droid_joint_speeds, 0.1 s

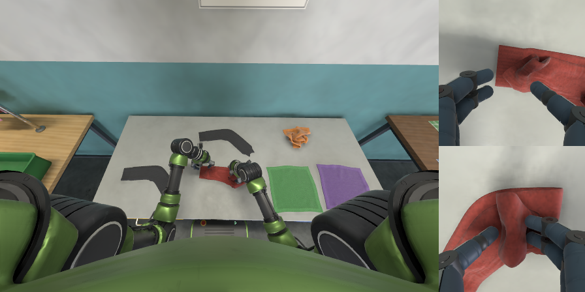R joints -21 -21 120 11 -60 164, 369 -90 833, 0 0 -100, -81 -58 0, 32, tips 0 -25 146, 12 24 147, -12 24 147. L joints -11 -6 116 40 -99 110, 409 90 882, 0 0 -100, -1 -100 0, 45, tips 0 31 145, 12 -30 147, -12 -30 147. Torso joints 662. Base. Head 0 60. Camera 99 0 1651, 50 0 -87, 0 -100 0

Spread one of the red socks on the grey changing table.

[0.00, -0.01, 0.05, 0.00, -0.04, 0.01, 0.74, 0.000, 0.000, 0.000, 0.000, 0.000, 0.000, 0.000, 0.000, 0.000, 0.00, 0.00, 0.00, 0.00, 0.00, 0.00, 0.65, 0.000, 0.000, 0.000, 0.000, 0.000, 0.000, 0.000, 0.000, 0.000, 0.000, 0.000, 0.000, 0.00, 0.00, 0.00]
